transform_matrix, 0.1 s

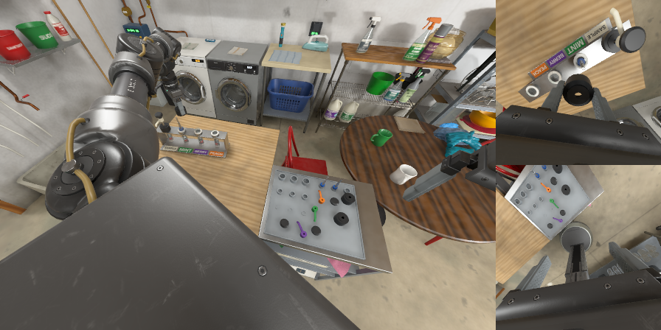R 367 -123 1359, 0 0 -100, 0 -100 0, 110. L 419 779 1101, 0 0 -100, 20 98 0, 50. Base. Head 42 53. Camera 106 50 1591, 45 40 -80, 66 -75 0
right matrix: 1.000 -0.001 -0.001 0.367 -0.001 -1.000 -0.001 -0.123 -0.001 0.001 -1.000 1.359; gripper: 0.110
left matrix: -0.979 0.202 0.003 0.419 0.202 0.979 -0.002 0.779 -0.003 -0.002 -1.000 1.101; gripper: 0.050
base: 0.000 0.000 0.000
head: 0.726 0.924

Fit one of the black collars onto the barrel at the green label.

right matrix: 1.000 -0.001 -0.001 0.367 -0.001 -1.000 0.000 -0.123 -0.001 0.000 -1.000 1.359
left matrix: -0.997 0.073 0.003 0.412 0.073 0.997 -0.002 0.781 -0.003 -0.002 -1.000 1.100; gripper: 0.044
